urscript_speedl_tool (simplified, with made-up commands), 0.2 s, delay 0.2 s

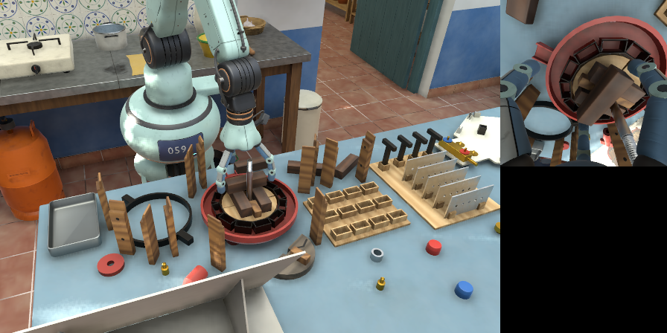R -17 592 779, 2 100 -3, 36 -4 -93, 128, tips 0 -72 146, 63 36 146, -63 36 147. Base. Camera 687, 0 59 81, 100 -1 0

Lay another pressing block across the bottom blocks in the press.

speedl(in_tool([0.134, -0.113, -0.152, 0.00, 0.01, -0.30]), a=5)
rq_move(23)
set_thumb([0.000, 0.000, 0.000])
set_index([0.000, 0.000, 0.000])
set_middle([0.000, 0.000, 0.000])
set_base([0.000, 0.000, 0.00])
